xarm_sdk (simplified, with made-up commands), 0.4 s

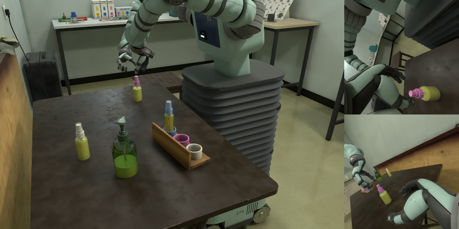R 395 -257 841, -36 87 -35, 93 36 -4, 51, tips 13 7 104, 18 71 105, 3 71 106. L 404 -65 879, 25 -22 -94, 66 75 0, 45, tips 12 -10 104, 20 -68 106, 6 -69 106. Base. Camera 716 1052 1235, -34 -83 -44, -92 38 -1
right.set_servo_cartesian([394.9, -256.7, 840.8, -173.1, -69.5, 104.9])
right.set_gripper_position(538)
right.move_thumb(12.7, 7.4, 104.2)
right.move_index(18.0, 71.0, 105.2)
right.move_middle(3.4, 71.1, 105.6)
left.set_servo_cartesian([404.4, -65.4, 878.7, 179.7, 19.4, 138.3])
left.set_gripper_position(476)
left.move_thumb(12.4, -10.5, 104.4)
left.move_index(20.3, -67.9, 105.9)
left.move_middle(5.5, -68.5, 105.6)
base.move(0.0, 0.0, 0.0)

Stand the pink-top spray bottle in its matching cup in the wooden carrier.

right.set_servo_cartesian([395.0, -255.9, 841.0, -173.0, -69.5, 104.9])
right.set_gripper_position(541)
right.move_thumb(12.9, 6.9, 104.4)
right.move_index(17.7, 71.7, 105.3)
left.set_servo_cartesian([404.6, -66.4, 870.0, 179.8, 19.7, 138.3])
left.move_index(20.3, -67.8, 105.9)
left.move_middle(5.5, -67.8, 105.5)
base.move(0.0, -0.1, 0.0)
